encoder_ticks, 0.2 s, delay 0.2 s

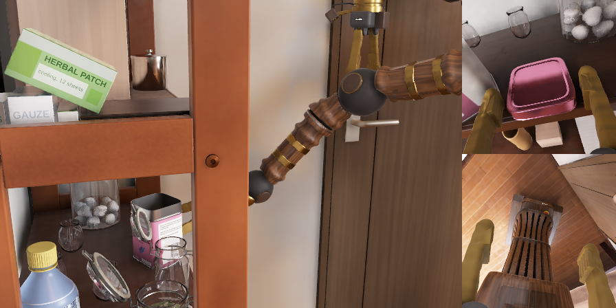R joints 119 5 83 81 118 90 -105, 428 45 333, 0 0 -100, 0 -100 0, 100. L joints 81 -6 -31 49 -88 -38 -28, 656 466 19, 54 78 -31, 82 -57 0, 90. Torso joints 325. Camera -39 1127 429, 60 -76 -26, -78 -62 0
3403,2100,2989,2974,3396,3071,853,100,2969,1977,1693,2611,1049,1620,1733,90,325

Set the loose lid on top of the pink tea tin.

3403,2100,2989,2974,3396,3071,853,100,2970,1974,1689,2617,1043,1624,1743,50,325
